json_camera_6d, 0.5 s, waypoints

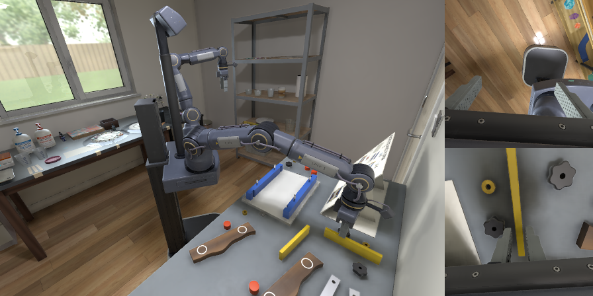R 420 288 688, 6 89 44, -70 35 -62, 20. L 11 -408 1362, 6 89 44, 21 42 -88, 110. Base. Camera 653, -6 -89 -44
{"right": {"position": [0.420, 0.288, 0.688], "rotation": [0.714, 0.272, -0.645, -0.697, 0.353, -0.624], "gripper": 0.020}, "left": {"position": [0.011, -0.408, 1.362], "rotation": [0.976, -0.147, 0.162, 0.210, 0.422, -0.882], "gripper": 0.110}, "base": [0.000, 0.000, 0.000]}

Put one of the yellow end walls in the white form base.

{"right": {"position": [0.421, 0.312, 0.700], "rotation": [0.714, 0.270, -0.646, -0.697, 0.357, -0.622], "gripper": 0.020}, "left": {"position": [0.011, -0.408, 1.362], "rotation": [0.976, -0.148, 0.161, 0.210, 0.421, -0.883], "gripper": 0.110}, "base": [0.000, 0.000, 0.000]}
